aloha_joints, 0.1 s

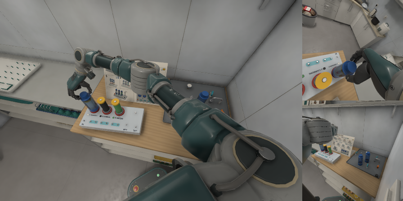R joints 74 0 -76 36 103 -69 -69, 641 119 212, 1 0 -100, -11 99 0, 50, tips 15 14 124, 24 79 125, 6 79 126, -10 40 66, -22 39 59. Torso joints 828. Base. Head -27 56. Camera 119 -34 738, 50 -25 -83, -45 -89 0
[1.299, 0.004, -1.324, 0.629, 1.806, -1.208, -1.211, 0.52, 0.015, 0.014, 0.124, 0.024, 0.079, 0.125, 0.006, 0.079, 0.126, -0.010, 0.040, 0.066, -0.022, 0.039, 0.059, 0.828, 0.000, 0.000, 0.000, -0.469, 0.973]

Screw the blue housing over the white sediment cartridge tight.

[1.299, 0.007, -1.326, 0.638, 1.804, -1.206, -1.204, 0.36, 0.015, 0.024, 0.124, 0.024, 0.069, 0.125, 0.006, 0.068, 0.126, -0.010, 0.040, 0.066, -0.021, 0.039, 0.059, 0.828, 0.000, 0.000, 0.000, -0.468, 0.972]
